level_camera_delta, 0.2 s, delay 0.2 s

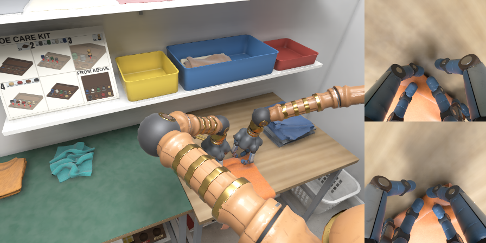R 300 889 818, -14 98 15, 33 19 -93, 57, tips 0 -40 179, 17 0 179, -1 37 178, -18 0 179. L 159 887 777, 2 98 20, -32 -19 93, 59, tips 0 40 179, 17 0 179, 0 -39 179, -17 0 179. Base. Camera 920, 0 64 77, 100 -1 0

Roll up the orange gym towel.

R500505501500500500503t500500500i500500500m500502501r500500500 L500501500500500500501t500501500i501500501m500498500r500500500 B500500500
